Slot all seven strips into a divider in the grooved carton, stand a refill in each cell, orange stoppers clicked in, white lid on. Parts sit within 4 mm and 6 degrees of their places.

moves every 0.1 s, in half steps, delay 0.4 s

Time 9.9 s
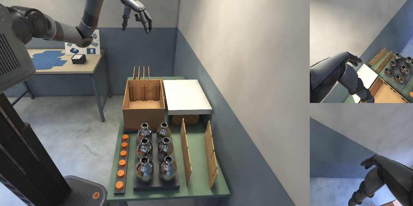C537 R451596242516598492583482448096t517487622i529606623m506607625r487540566e334572252 L479545448500600499404500528096t517513622i529394623m506393625r487460567e402562481

R489506500502504506500
hold
hold
hold
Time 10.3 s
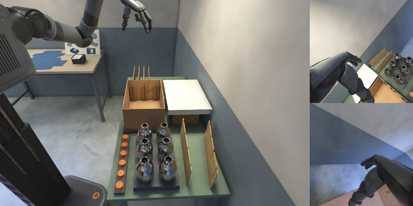C537 R439603240501600500576499435096t517487622i529606623m506607625r487540566e329571253 L479545448500600499404500528096t517513622i529394623m506393625r487460567e402563481

hold
B500500503
B500500509
R500500500 B500500518
R500500500 B500500528
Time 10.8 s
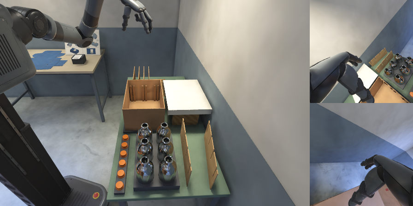C537 R438604240500600500575500434096t517487622i529606623m506607625r487540566e329571253 L479545448500600499404500528096t517513622i529394623m506393625r487460567e402563481

R501500502 L499500504 B500500536
B500500542
B500500548
R501500502 L498500501 B500500554
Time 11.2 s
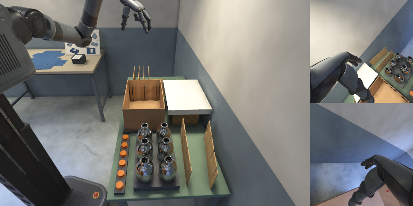C537 R441604242500600500577500436096t517487622i529606623m506607625r487540566e332571252 L477545451500600499403500526096t517513622i529394623m506393625r487460567e399563482

L498500501 B500500560
B500500566
R501498502 B500500570
R501498502500498500500 L499500503 B500500575
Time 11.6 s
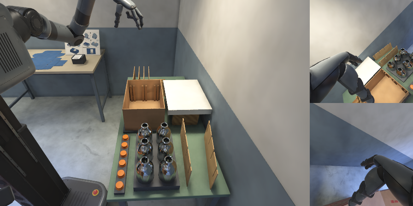C537 R456604254500600500584500446096t517487622i529606623m506607625r487540566e346571251 L466545467500600499401500514096t517513622i529394623m506393625r487460567e385563487

B500500578
B500500581
B500500583
B500500584
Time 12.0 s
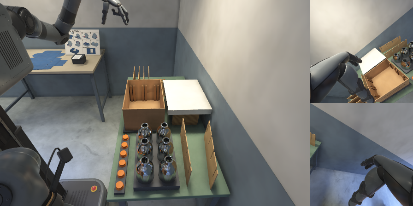C537 R476604277500600500593500463096t517487622i529606623m506607625r487540566e369571253 L445545487500600499400500494096t517513622i529394623m506393625r487460567e361563492

B500500584
B500500584
B500500582
R500500500 B500500581
